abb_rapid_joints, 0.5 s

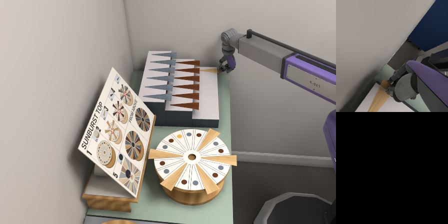R joints 50 83 240 -6 -78 130, 538 -591 76, 59 -9 -80, -81 -9 -58, 0, tips 15 40 123, 24 56 121, 6 53 124, -9 31 78, -18 32 70. Torso joints 691. Base. Camera 602 826 1109, 12 -71 -69, -99 -13 -4
MoveAbsJ [49.9,82.8,240.3,-5.7,-77.9,130.1], vmax, fine, tool0;
g_MoveTo 0.0;
Set_thumb [15.3,40.2,122.7];
Set_index [23.6,55.7,121.4];
Set_middle [6.3,53.1,123.7];
Set_ring [-8.6,30.9,78.2];
Set_little [-18.2,32.4,70.3];
Set_torso [691.2];
Set_base [0.0,0.0,0.0];

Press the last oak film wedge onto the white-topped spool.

Set_thumb [16.3,55.7,116.0];
Set_index [22.8,50.2,119.9];
Set_middle [5.3,44.6,120.0];
Set_ring [-8.6,29.9,74.2];
Set_little [-17.2,31.4,66.3];
